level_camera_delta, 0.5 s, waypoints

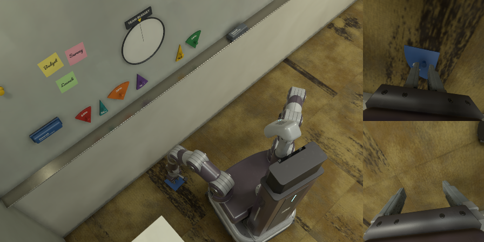R 548 2015 1145, 0 100 0, -87 0 -49, 94. L -169 2177 854, 0 100 0, -68 0 -73, 24. Base. Camera 2237, -5 86 52, 100 6 0

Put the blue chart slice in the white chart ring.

L498501503 B500500500
